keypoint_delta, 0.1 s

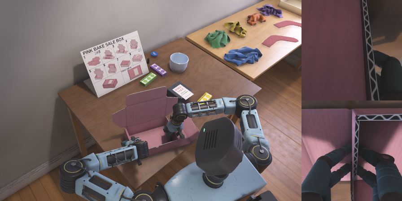R 189 1071 743, -4 100 8, -93 -1 -37, 0, tips 19 -5 133, 19 9 131, -19 7 127, -19 -8 127. L -36 1060 664, -24 76 60, -93 0 -37, 16, tips 18 16 129, 19 -17 129, -19 -6 130, -19 16 129. Base. Camera 1093, 5 73 68, 100 -7 0

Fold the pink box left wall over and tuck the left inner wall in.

R499503501501499500501499500t500499500i500501500m500501500r500499500 L496511498494491508502491511t500501500i500499500m500498500r500501501 B500500500
